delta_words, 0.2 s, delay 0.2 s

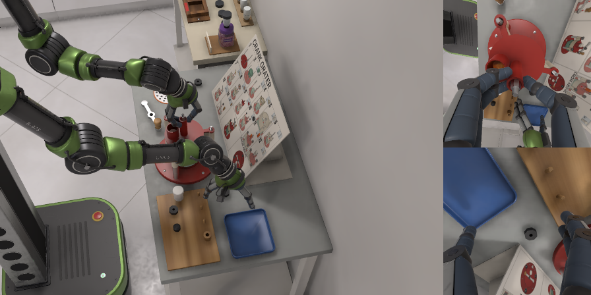R 46 1502 871, 0 100 0, -95 0 30, 126, tips 0 -74 146, 12 72 147, -12 72 147. L -96 1360 1068, -1 100 0, 96 1 29, 14, tips 0 15 144, 12 -16 146, -12 -16 146. Base. Camera 1570, 1 82 58, 100 -2 0

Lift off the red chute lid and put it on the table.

R right 0 close 33t500520500i500480500m500481500 L up 66 tipaway 0 close 14t500489495i500509497m500510497 B500500500
